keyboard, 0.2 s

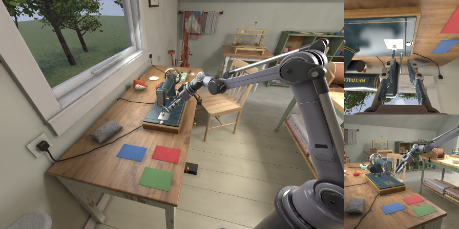R 4 467 692, -59 78 19, -29 2 -96, 30. Camera 640, 0 61 79, 100 0 0

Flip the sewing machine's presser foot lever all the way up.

> a6 f8 w3 e1 j1 x1
